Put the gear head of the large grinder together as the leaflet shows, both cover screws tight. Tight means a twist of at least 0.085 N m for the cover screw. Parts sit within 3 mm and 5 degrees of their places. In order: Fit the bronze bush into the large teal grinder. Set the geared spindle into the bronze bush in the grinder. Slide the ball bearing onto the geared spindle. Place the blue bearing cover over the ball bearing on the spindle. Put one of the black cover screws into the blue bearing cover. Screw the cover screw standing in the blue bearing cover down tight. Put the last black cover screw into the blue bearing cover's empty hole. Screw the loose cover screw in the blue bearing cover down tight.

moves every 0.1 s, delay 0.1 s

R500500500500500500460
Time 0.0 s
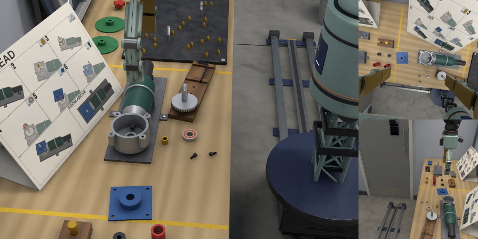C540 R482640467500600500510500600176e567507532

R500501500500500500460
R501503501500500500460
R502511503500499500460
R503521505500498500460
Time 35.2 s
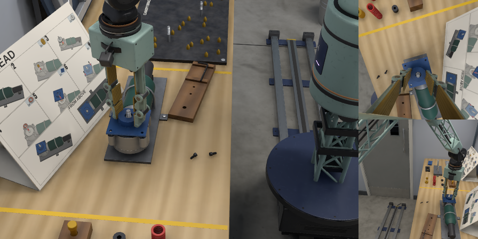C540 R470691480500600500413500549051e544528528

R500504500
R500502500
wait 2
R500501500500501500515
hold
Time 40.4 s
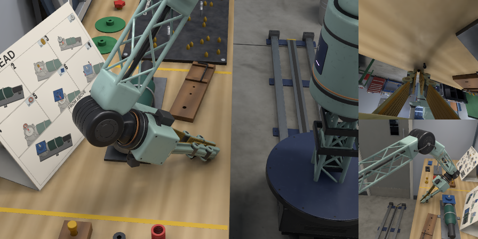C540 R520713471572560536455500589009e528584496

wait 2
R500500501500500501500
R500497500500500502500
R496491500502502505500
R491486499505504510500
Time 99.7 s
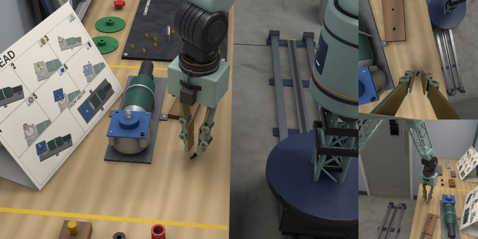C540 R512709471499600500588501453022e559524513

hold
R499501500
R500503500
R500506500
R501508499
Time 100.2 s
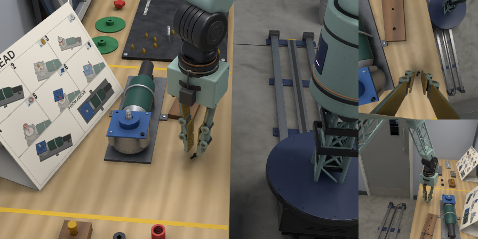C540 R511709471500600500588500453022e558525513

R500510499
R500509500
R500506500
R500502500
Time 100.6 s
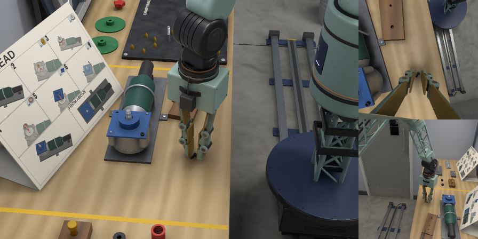C540 R512713471500600500588500453022e557527512

R500501500
R500501500500500500478
R500500500
hold
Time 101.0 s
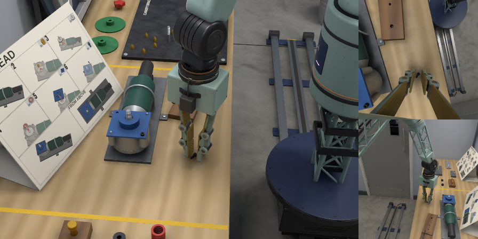C540 R512714471500600500588500453022e556528511

hold
hold
hold
hold
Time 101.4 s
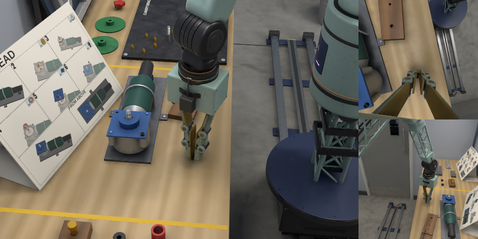C540 R512714471500600500588500453008e556528511

hold
R500499500500499500500
R500498500500498500500
R500498500500492500500
R500498500500484500500
R500498500500477500500
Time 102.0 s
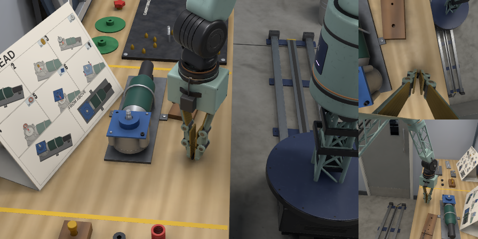C540 R512713471500600500591500458008e557527512

R500499500500474500500
R500501500500475500500
R500503500500480499500
R500502500500488499500
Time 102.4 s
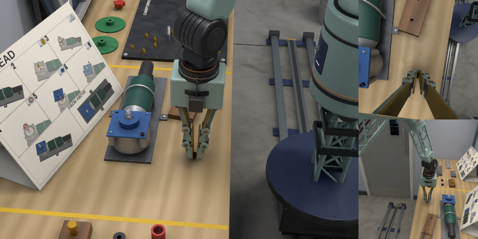C540 R512713471499600500600501493008e557527512

R500502500500496500513
hold
hold
hold
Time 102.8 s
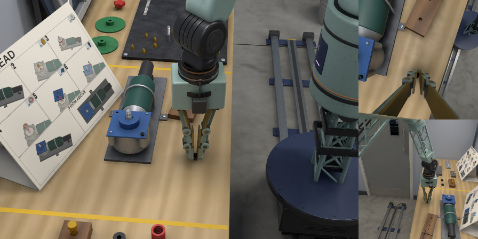C540 R512714471500600500600500504010e556528512

hold
hold
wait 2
R500500500499500499500
R500499501499500498500
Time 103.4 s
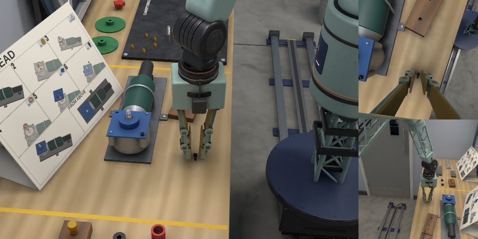C540 R512714471500600500600500504022e556528512

R500498503497500496500
R500498503495500494500
R499497503492500493500
R500496503490500492500
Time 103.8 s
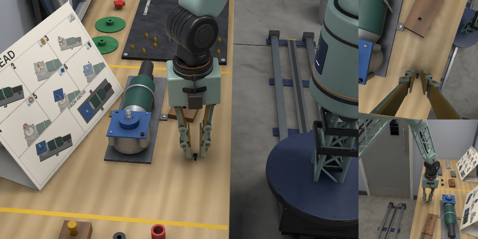C540 R512713472506600495600494504022e554527514

R500495504488500493500
R500496504487500494500
R500496504486501495500
R499496504485501496500
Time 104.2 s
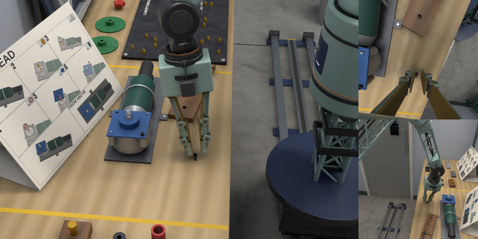C540 R512711473514597479599487506022e548527523

R500496504485501497500
R500496503485501498500
R500496503484501499500
R499496504484502500500
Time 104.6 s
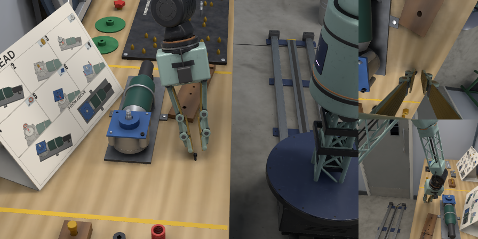C540 R512709475516589458599485507022e541526535

R499497504484502501500
R500497503483502502500
R499497503483502503500
R499497503483502504500
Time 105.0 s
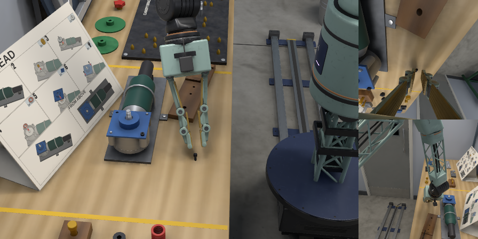C540 R512708476513579441599490507022e536528541

R500499502484503504500
R499501501485503504500
R500502499487502504500
R499504499490502503500
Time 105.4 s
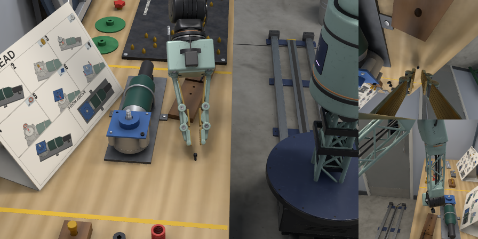C540 R512707477505566425600498505022e528534547

R500504498494501501500
R500503499497500500500
R500501499
hold
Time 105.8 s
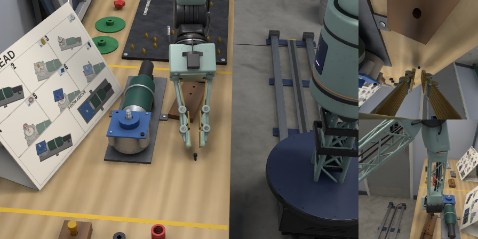C540 R511709476503560420600500504022e523540548

hold
R500501500
R500502499500501500500
R501504497500502500500
R502506495500503500500
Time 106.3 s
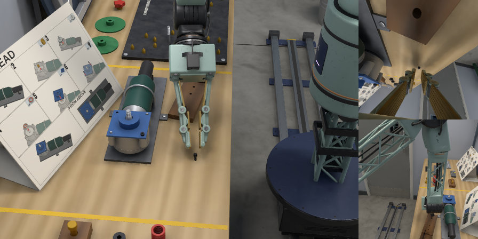C540 R511709476503560420600500504022e522541548

R501508494
R501508495500502501500
R500506496
R500504497
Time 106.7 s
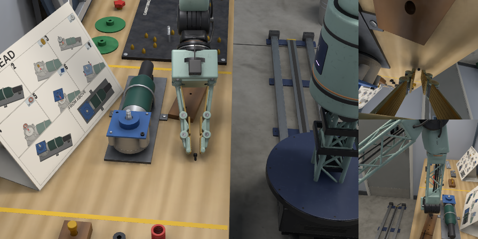C540 R512712473500560420600500500022e521544544

R500503498
R500502499
R500502499500500500479
hold
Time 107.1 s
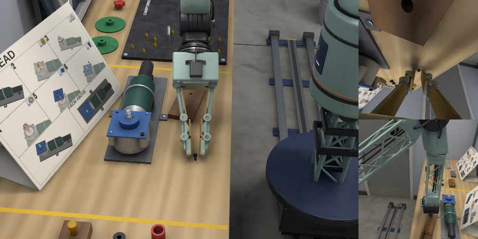C540 R512713473500560420600500500022e521545544

hold
R500503499
hold
hold
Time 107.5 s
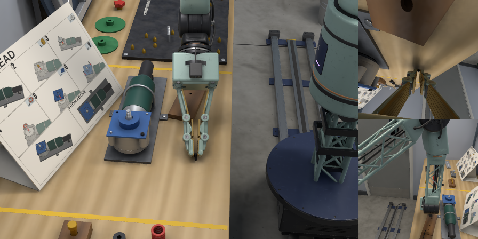C540 R512713473500560420600500500009e521545544

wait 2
R499500500
R498498500501498502500
R496491502502494506500
R493483503502490511500
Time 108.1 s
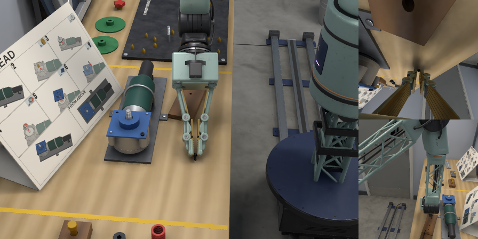C540 R511713473500560420600501501008e521544544

R489475505503486516500
R486471505504482519500
R485468506505479521500
R484468506505478522500
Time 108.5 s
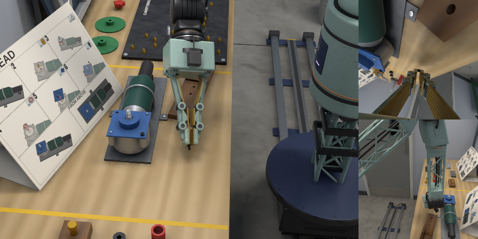C540 R507703474502563423595523521008e528534548

R483470506504477522500
R483472506503476522500
R484476507503476521500
R484480507503477521500
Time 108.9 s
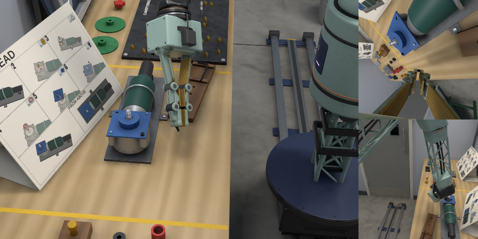C540 R500691477506569428570549553008e536522553

R483486506502476521500
R483490506502475520500
R484492506502475519500
R485492506502475519500
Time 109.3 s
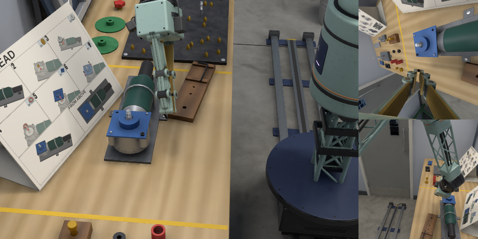C540 R493684480509574433529562573008e540518556

R484493506501475519500
R483493506501474518500
R484493506501474518500
R484493506501474517500
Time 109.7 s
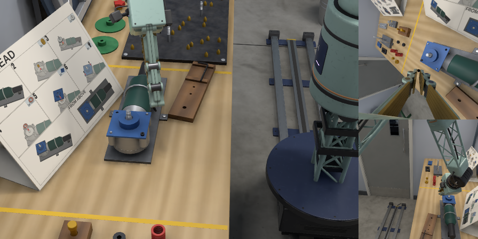C540 R486680483513578439482562576008e540518557

R484493506500473517500
R483493506500472516500
R484492506499472516500
R484493506499473515500
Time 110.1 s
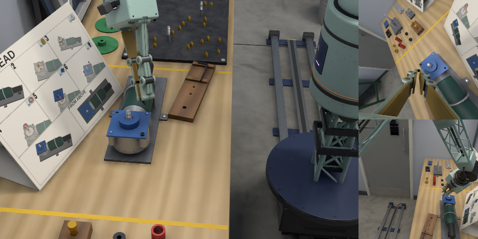C540 R480677486517582445438552559008e539519557

R484494506499473515500
R484497506498472514500
R484502507498472514500
R484507507498471513500
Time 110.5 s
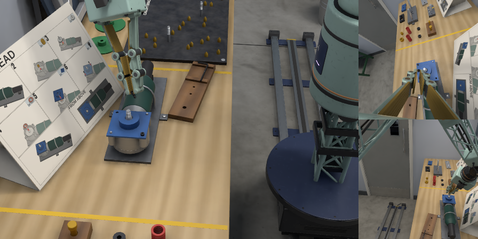C540 R473675488521585452410536525008e536521557

R484512506498471512500
R483515506497471512500
R484517506497471512500
R484517507497471512500
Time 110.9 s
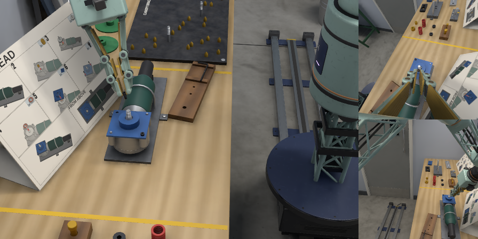C540 R466679491525587458404519482008e530529555

R486517506497474510500
R487518505497477508500
R491517503497483506500
R495514502498490504500
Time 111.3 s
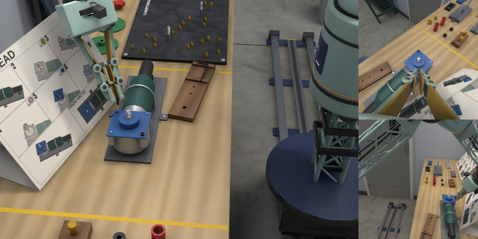C540 R459686494528589464417504444008e523537553

R497509501499496503500
R499505501
hold
hold
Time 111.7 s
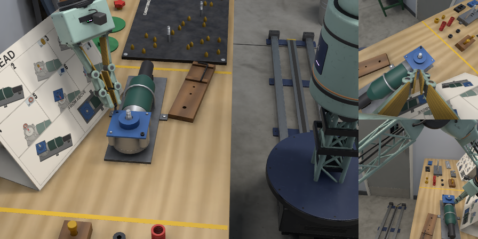C540 R458691495528589465423500436008e521541552

hold
hold
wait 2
R500501500
R501502500
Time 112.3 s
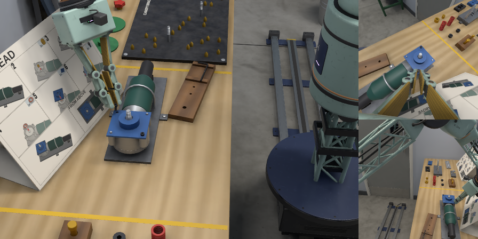C540 R458691495528590465423500437008e521540552

R502504500
R501505500
R500506500
R500505500
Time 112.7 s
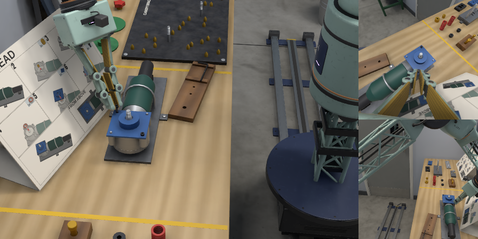C540 R458693494528590465423500437008e521541552

R500505500
R500505500
R500505500
hold
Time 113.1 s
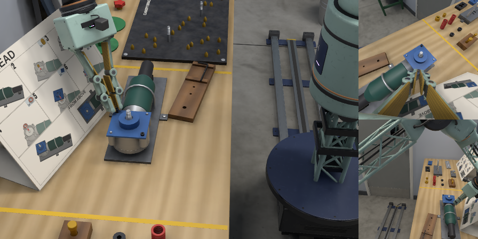C540 R458694494528589465423500437008e520542552

R500502500
hold
hold
R500500500
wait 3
R500500500500500500510
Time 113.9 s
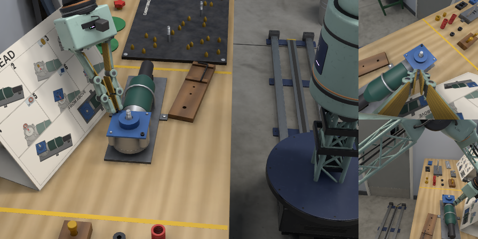C540 R458695495528590465423500437008e520542552

R500500500500500500507
hold
hold
hold
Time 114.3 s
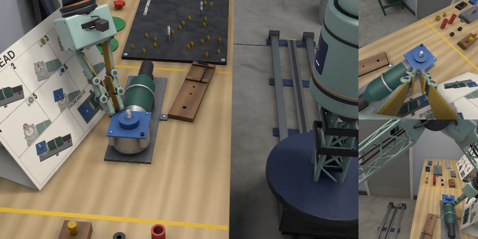C540 R458695495528590465423500437016e520542552

R500501499502500502500
R501501498506500504500
R503499496510500508500
R504499495512500510500
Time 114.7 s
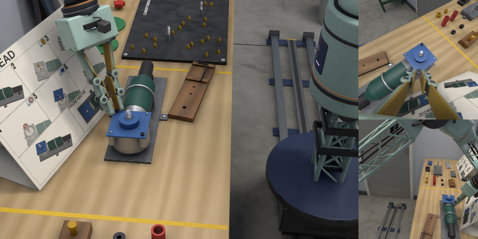C540 R458695494524592470423500437016e521541550

R505498493514500511500
R504499494515499511500
R505498493514499512500
R503498494512500510500
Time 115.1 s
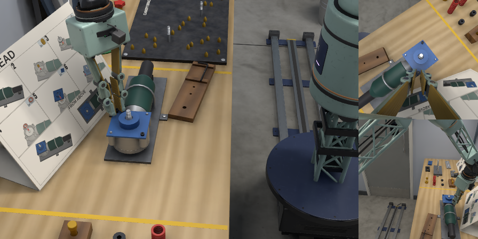C540 R460694492509599489423500436016e531533541

R502498495509500507500
R500499497506500504500
R501499499
hold
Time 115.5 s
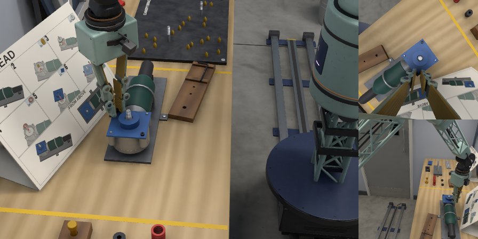C540 R461693491500600500423500436015e538530534

hold
hold
R501500500
R502501501500503500484
R502501501500517500500
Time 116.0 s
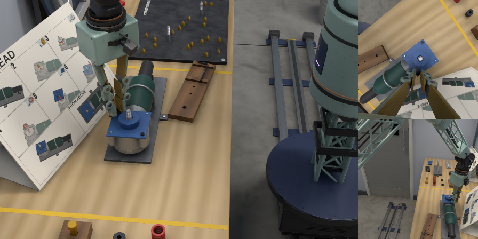C540 R461693491500600500423500437016e538530533

R501500500500532500500
R500500500500539500500
R500500500500540500500
R500500500500540500500
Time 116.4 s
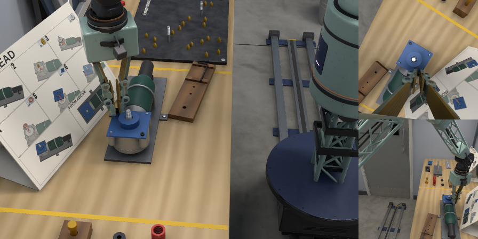C540 R461694491500600500402500478008e538530534

R500500500500540500500
R500500500500540500500
R500500500500540500500
R500500500500540500500
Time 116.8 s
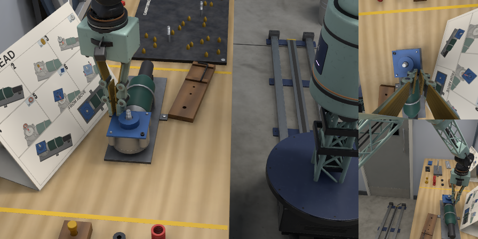C540 R461694491500600500407500538008e538530534

R500500500500540500500
R500500500500540500500
R500500500500540500500
R500500500500540500500
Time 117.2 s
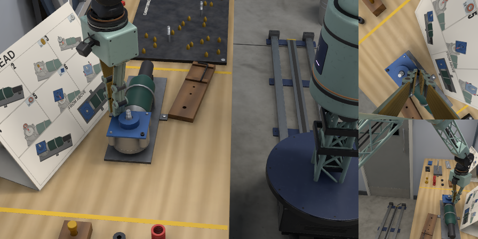C540 R461694491500600500445500583008e538530533

R500500500500540500500
R500500500500540500500
R500500500500540500500
R500500500500540500500
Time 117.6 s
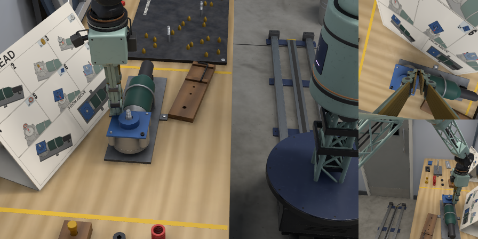C540 R461694491500600500502500600008e538530533

R500500500500540500500
R500500500499540500500
R500500500499540500500
R500500500500540500500
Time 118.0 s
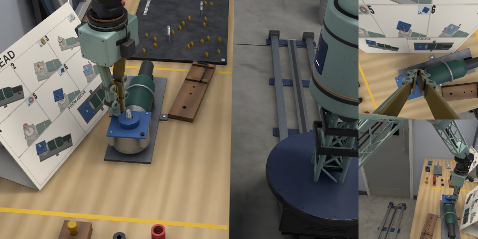C540 R461694491500600500559500581008e538530533

R500500500500540500500
R500500500500540500500
R500500500499540500500
R500500500500540500500
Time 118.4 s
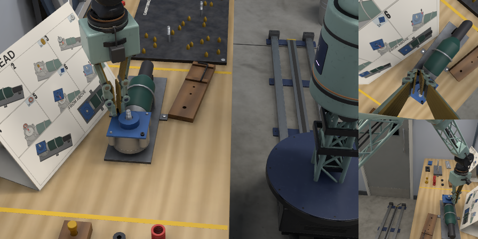C540 R461694491500600500594500533008e538530533

R500500500500540500500
R500500500500540499500
R500500500499540500500
R500500500500540500500
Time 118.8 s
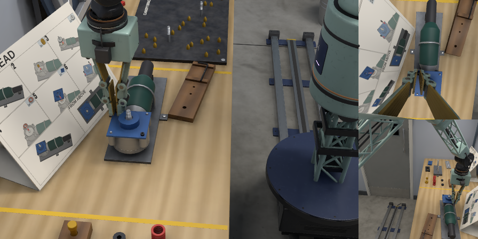C540 R461694491500600500596500474008e538530533

R500500500500540500500
R500500500500539500500
R500500500500527500500
hold
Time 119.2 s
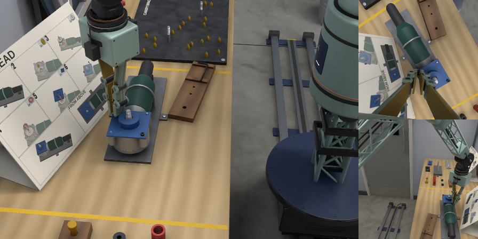C540 R461694491500600500566500425008e538530533

hold
hold
R500499500499498500510
R500499500499494500507
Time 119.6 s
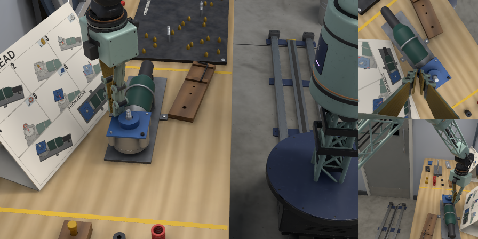C540 R461694491500600500564500423008e538530533

R500499500500481500500
R500499500500467500500
R500500500500461500500
R500501501500460500500
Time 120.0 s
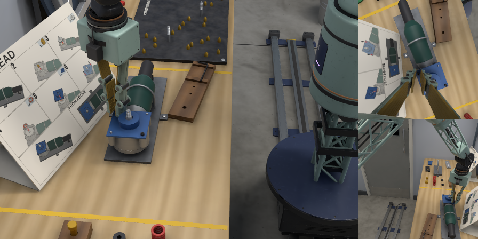C540 R461693491500600500590500456015e538530534

R501501500500460500500
R500500500500460500500
R500499500500460500500
R500500500500460500500
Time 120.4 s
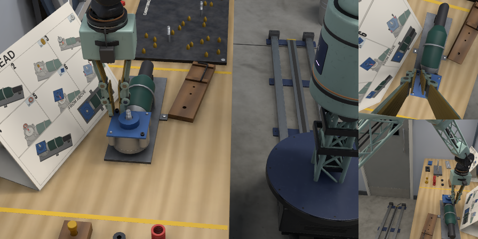C540 R461694491500600500600500507015e538530534

R500500500500460500500
R500500500500460500500
R500500500500460500500
R500500500500460500500
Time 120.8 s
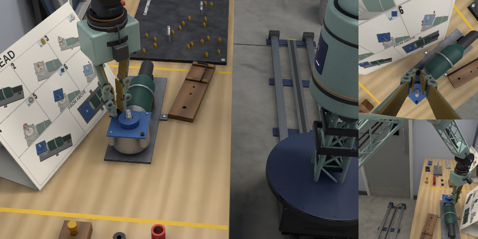C540 R462693491500600500578500563015e538530534

R500500500500460500500
R500500500500460500500
R500500500500460500500
R500500500500460500500
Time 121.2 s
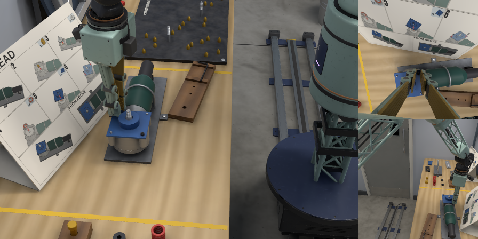C540 R462694491500600500529500596015e538530534

R500500500500460500500
R500500500500460500500
R500500500500460500500
R500500500500460500500
